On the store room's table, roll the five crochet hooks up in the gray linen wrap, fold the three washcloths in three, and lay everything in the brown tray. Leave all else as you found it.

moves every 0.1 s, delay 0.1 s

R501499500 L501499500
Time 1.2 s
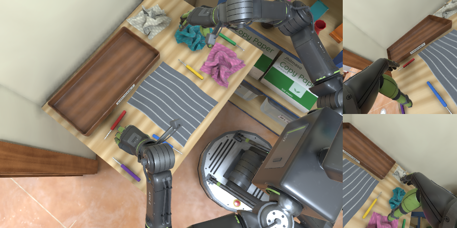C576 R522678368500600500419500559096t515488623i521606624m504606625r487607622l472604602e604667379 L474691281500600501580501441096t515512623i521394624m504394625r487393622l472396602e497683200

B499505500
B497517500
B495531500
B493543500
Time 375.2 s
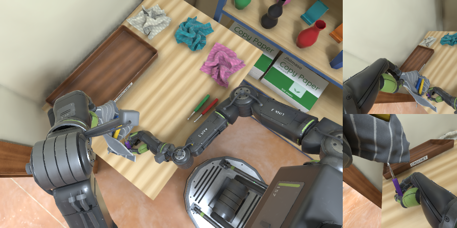C576 R461719276418550473468499595004t517539624i521555624m504559627r487553622l473554609e566693314 L457625283503600504546502411000t516456622i521443625m504446624r488448622l473446609e478629205

hold
hold
hold
hold
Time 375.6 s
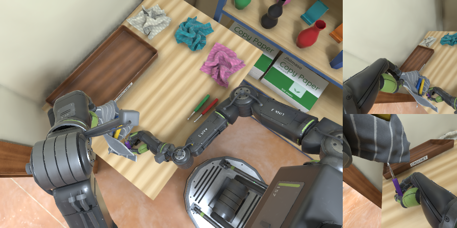C576 R461719276418550473468499595004t517539624i521555624m504559627r487553622l473554609e566693314 L457625283503600504546502411000t516456622i521443625m504446624r488448622l473446609e478629205

hold
hold
hold
hold
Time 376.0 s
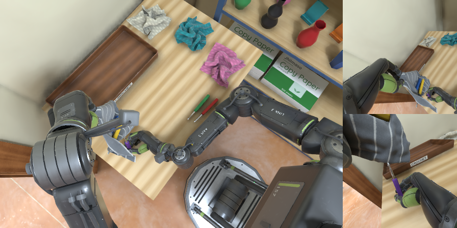C576 R461719276418550473468499595004t517539624i521555624m504559627r487553622l473554609e566693314 L457625283503600504546502411000t516456622i521443625m504446624r488448622l473446609e478629205

hold
R507496504500499498500
R513494508501497497500
R518492511502496496500t498506498m500496498
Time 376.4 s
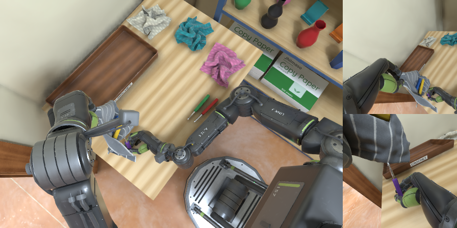C576 R461718276419551472468500595004t517539624i521555624m504559627r487553622l473554609e566692315 L457625283503600504546502411000t516456622i521443625m504446624r488448622l473446609e478629205

R520492512502496495500
R522491514502495494500e515484522
R523492515503494493500e516479524
R525492517504494491500
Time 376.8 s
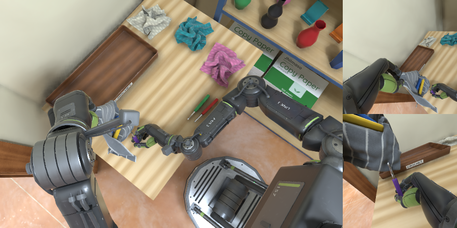C576 R470716281424557469462500592003t516539624i521555624m503559626r487553622l473554609e573688323 L457625283503600504546502411000t516456622i521443625m504446624r488448622l473446609e478629205

R526492519505494490500
R526492520506493489500
R525493519507493488500t499507498m501495498
R524493519508493487500t499506498e515473516
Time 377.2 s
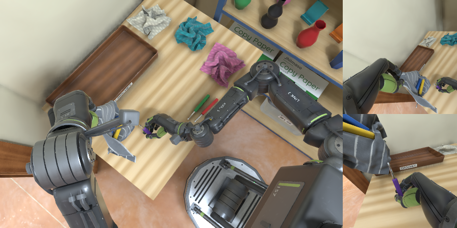C576 R481713289436570467453499588003t516539624i521555624m503559626r487553622l473554609e581679333 L457625283503600504546502411000t516456622i521443625m504446624r488448622l473446609e478629205

R523493519508493487500e514473514
R522494519508493487500e513474512
R522495517509493486500
R522494517510494486500
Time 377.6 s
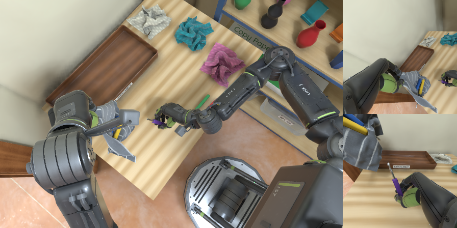C576 R491712298454584470444499583003t516539624i521555624m504559626r487553622l473554609e588668339 L457625284503600504546502411000t516456622i521443625m504446624r488448622l473446609e478629205

R521495518510494486500
R521496518510494486500
R520497517511495486500
R520498517512496486500e503483503
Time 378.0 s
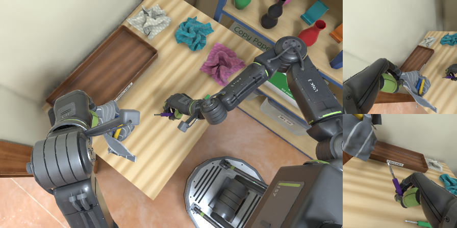C576 R501711306475595480437500577003t516539624i521555624m504559626r487553622l473554609e592660341 L457625284503600504546502411000t516456622i521443625m504446624r488448622l473446609e478629205

R520498517512496487500e501484501
R520499517512497487500e501487501
R519501517512497487500
R518503517512497488500
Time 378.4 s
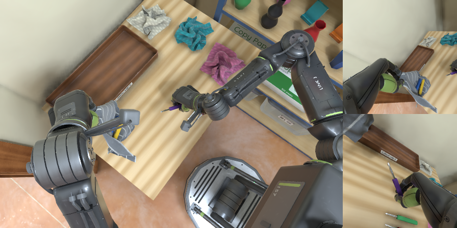C576 R510710315495600496432499573003t516539624i521555624m504559626r487553622l473554609e593653342 L457625284503600504546502411000t516456622i521443625m504446624r488448622l473446609e478629205

R517504517512497488500
R517505515512498489500
R516506514511498489500
R514508512511498490500
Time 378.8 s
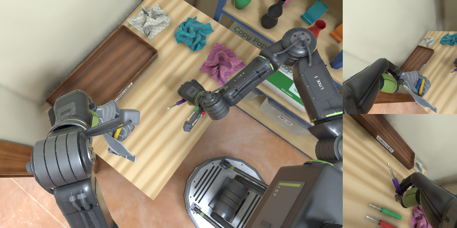C576 R518713323512598514429499570003t516539624i521555624m504559626r487553622l473554609e593651342 L457625284503600504546502411000t516456622i521443625m504446624r488448622l473446609e478629205

R513509511510498490500
R512511509509498490500e492500498
R510513508508498492500e492500497
R508516505507499494500
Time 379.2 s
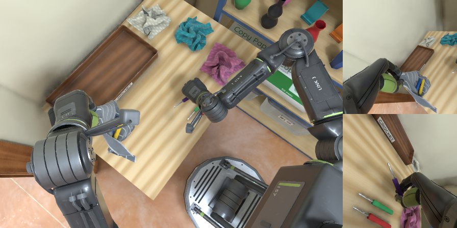C576 R525717329526592528427500568003t516539624i521555624m504559626r487553622l473554609e591651342 L457625284503600504546502411000t516456622i521443625m504446624r488448622l473446609e478629205

R506519503506499495500
R503519501504499496500
R502517500502500498500
R502509499
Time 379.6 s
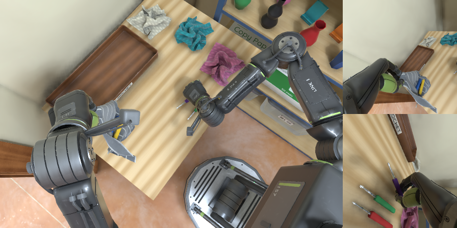C576 R527725331533587537425500567003t516539624i521555624m504559626r487553622l473554609e587655340 L457625284503600504546502411000t516456622i521443625m504446624r488448622l473446609e478629205

hold
hold
hold
R500499499
